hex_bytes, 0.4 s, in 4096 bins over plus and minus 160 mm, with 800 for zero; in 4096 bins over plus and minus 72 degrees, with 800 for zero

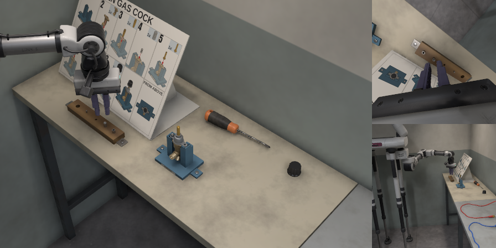R -226 943 1037, 0 100 0, -100 0 -8, 15. Base. Camera 1025, 0 69 72, 100 1 0

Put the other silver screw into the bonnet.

8008018CE800800800DE1800800800
